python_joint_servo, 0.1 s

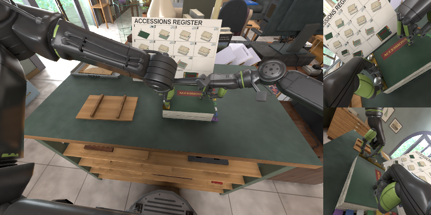R joints 81 53 -81 96 127 -48 -52, 496 -115 68, 7 35 -93, 20 91 36, 0, tips 21 44 80, 17 51 126, 6 44 75, -10 40 66, -20 34 61. L joints 118 22 -110 118 71 -74 100, 443 28 82, -1 1 -100, -100 0 1, 16, tips 16 -32 124, 24 -61 125, 6 -65 125, -10 -40 60, -21 -40 54. Torso joints 334. Base. Head 7 49. Camera 98 8 440, 65 8 -75, 12 -99 0
right.servo_j([1.415, 0.930, -1.413, 1.670, 2.209, -0.845, -0.901])
right.gripper.move(0.000)
right.move_thumb(0.021, 0.044, 0.080)
right.move_index(0.017, 0.051, 0.126)
right.move_middle(0.006, 0.044, 0.075)
right.move_ring(-0.010, 0.040, 0.066)
right.move_little(-0.020, 0.034, 0.061)
left.servo_j([2.055, 0.382, -1.921, 2.053, 1.242, -1.295, 1.743])
left.gripper.move(0.016)
left.move_thumb(0.016, -0.032, 0.124)
left.move_index(0.024, -0.061, 0.125)
left.move_middle(0.006, -0.065, 0.125)
left.move_ring(-0.010, -0.040, 0.060)
left.move_little(-0.021, -0.040, 0.054)
torso.move(0.334)
base.move(0.000, 0.000, 0.000)
head.move(0.120, 0.852)

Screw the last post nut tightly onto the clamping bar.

right.servo_j([1.404, 0.927, -1.426, 1.668, 2.196, -0.843, -0.905])
right.move_index(0.017, 0.048, 0.125)
right.move_middle(0.006, 0.043, 0.074)
left.servo_j([2.034, 0.534, -1.933, 2.077, 1.241, -1.008, 1.268])
left.gripper.move(0.001)
left.move_thumb(0.016, -0.047, 0.119)
left.move_index(0.023, -0.054, 0.122)
left.move_middle(0.006, -0.057, 0.123)
left.move_ring(-0.010, -0.041, 0.058)
left.move_little(-0.021, -0.040, 0.053)
torso.move(0.336)
